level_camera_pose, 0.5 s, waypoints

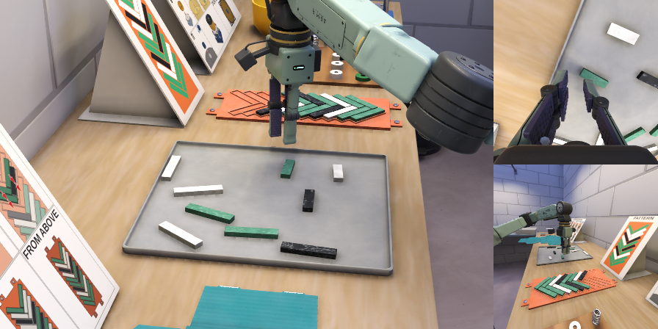R 68 523 1131, -1 100 1, 29 1 -96, 21. Base. Camera 586, 0 46 89, 100 -1 0
R517631533499600501529501404021 B500500500

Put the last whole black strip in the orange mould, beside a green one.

R526632487500600500494500400021
